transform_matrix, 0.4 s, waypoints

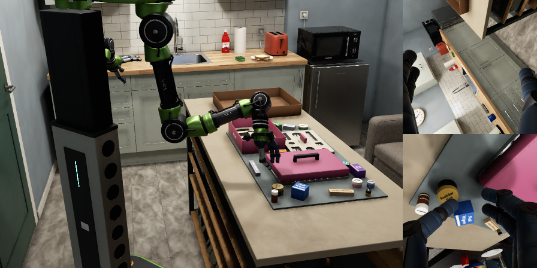R 269 -599 116, 18 -30 -94, 98 4 18, 30, tips 0 -24 145, 12 23 147, -12 23 147. L 499 350 315, 89 -10 -45, -36 45 -82, 126, tips 0 75 145, 12 -74 147, -12 -74 147. Base. Camera -1055 -1222 827, 75 54 -38, 58 -82 -2
right matrix: 0.015 0.984 0.180 0.269 0.953 0.040 -0.300 -0.599 -0.302 0.176 -0.937 0.116; gripper: 0.030; thumb: 0.000 -0.024 0.145; index: 0.012 0.023 0.147; middle: -0.012 0.023 0.147
left matrix: -0.283 -0.364 0.887 0.499 -0.888 0.450 -0.099 0.350 -0.363 -0.816 -0.451 0.315; gripper: 0.126; thumb: 0.000 0.075 0.145; index: 0.012 -0.074 0.147; middle: -0.012 -0.074 0.147
base: 0.000 0.000 0.000

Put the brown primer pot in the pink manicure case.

right matrix: -0.292 0.956 0.000 0.182 0.956 0.292 -0.009 -0.657 -0.009 -0.003 -1.000 0.092; thumb: 0.000 -0.024 0.146
left matrix: -0.283 -0.364 0.887 0.499 -0.887 0.451 -0.098 0.349 -0.364 -0.815 -0.451 0.315
